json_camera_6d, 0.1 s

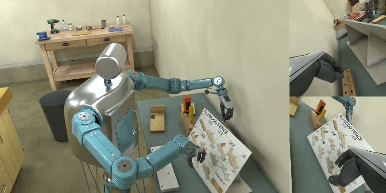R 250 323 1250, 12 86 50, 74 -41 53, 40, tips 15 19 124, 21 74 125, 4 75 125. L 482 128 1534, 1 90 43, -46 -38 80, 0, tips 15 -39 125, 24 -53 125, 7 -52 126. Base. Camera 1055, -8 -88 -47
{"right": {"position": [0.250, 0.323, 1.250], "rotation": [-0.657, -0.311, 0.687, 0.745, -0.410, 0.527], "gripper": 0.040, "thumb": [0.015, 0.019, 0.124], "index": [0.021, 0.074, 0.125], "middle": [0.004, 0.075, 0.125]}, "left": {"position": [0.482, 0.128, 1.534], "rotation": [-0.887, 0.206, -0.414, -0.462, -0.375, 0.803], "gripper": 0.000, "thumb": [0.015, -0.039, 0.125], "index": [0.024, -0.053, 0.125], "middle": [0.007, -0.052, 0.126]}, "base": [0.000, 0.000, 0.000]}

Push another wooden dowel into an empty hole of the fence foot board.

{"right": {"position": [0.249, 0.323, 1.250], "rotation": [-0.657, -0.310, 0.687, 0.745, -0.410, 0.527], "gripper": 0.040, "thumb": [0.015, 0.019, 0.124], "index": [0.021, 0.074, 0.126], "middle": [0.004, 0.074, 0.125]}, "left": {"position": [0.452, 0.084, 1.544], "rotation": [-0.909, 0.135, -0.395, -0.416, -0.377, 0.828], "gripper": 0.000, "thumb": [0.015, -0.043, 0.124], "index": [0.024, -0.051, 0.125], "middle": [0.007, -0.051, 0.125]}, "base": [0.000, 0.000, 0.000]}
